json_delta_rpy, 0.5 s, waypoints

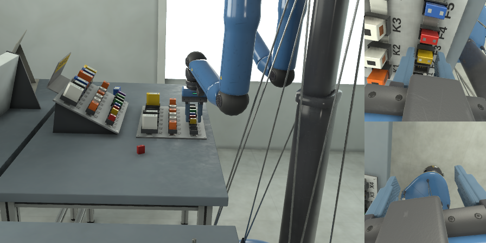R 363 -384 143, 17 -10 -98, -57 -82 -2, 94. L 335 15 40, 0 0 -100, -83 -55 0, 36. Base. Camera -440 1363 588, 49 -80 -34, -85 -53 4

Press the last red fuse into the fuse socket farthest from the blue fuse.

{"right": {"position": {"x": 0.2, "y": 0.1, "z": -0.4}}, "left": {"position": {"x": 7.1, "y": 75.7, "z": 32.9}, "rotation": {"roll": -0.2, "pitch": -0.1, "yaw": 7.6}, "grip": 0.42}}
